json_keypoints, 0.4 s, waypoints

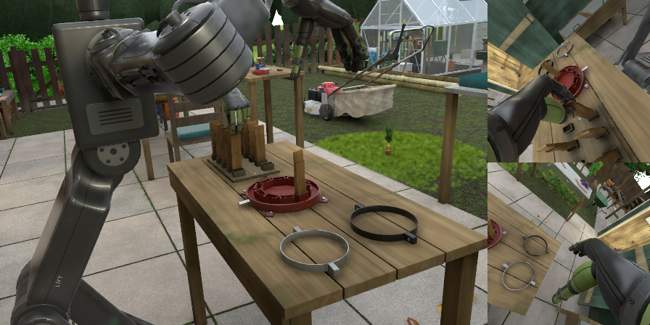R 378 -331 1186, 0 0 -100, 100 0 0, 96, tips 15 -12 123, 21 106 124, 4 106 125, -13 107 122, -28 104 102. L 419 280 933, -1 -4 -100, 1 100 -4, 3, tips 15 -39 124, 24 -56 125, 7 -57 125, -9 -40 60, -21 -40 54. Base. Camera -54 -1004 1286, 34 88 -32, 92 -38 -8
{"right": {"points": [377.7, -330.6, 1306.4, 319.5, -330.7, 1186.5, 435.5, -330.7, 1186.3], "thumb": [15.0, -12.0, 123.1], "index": [21.1, 105.6, 124.2], "middle": [4.0, 106.3, 125.3], "ring": [-12.5, 106.7, 121.6], "little": [-28.1, 104.4, 102.2]}, "left": {"points": [420.2, 285.6, 1052.5, 419.0, 291.8, 932.1, 418.8, 269.0, 933.1], "thumb": [15.0, -38.5, 124.1], "index": [23.6, -56.1, 125.2], "middle": [6.7, -56.5, 125.1], "ring": [-9.4, -40.3, 60.0], "little": [-20.9, -39.8, 54.3]}, "base": [0.0, 0.0, 0.000]}

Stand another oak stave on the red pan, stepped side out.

{"right": {"points": [377.7, -330.5, 1306.5, 319.4, -330.6, 1186.6, 435.4, -330.6, 1186.4]}, "left": {"points": [426.6, 213.4, 1071.8, 425.9, 218.7, 951.5, 423.9, 198.8, 952.3], "thumb": [16.0, -51.4, 120.1], "index": [22.2, -49.5, 122.8], "middle": [5.8, -50.3, 122.2], "ring": [-9.9, -40.8, 57.3], "little": [-20.9, -40.4, 52.6]}}
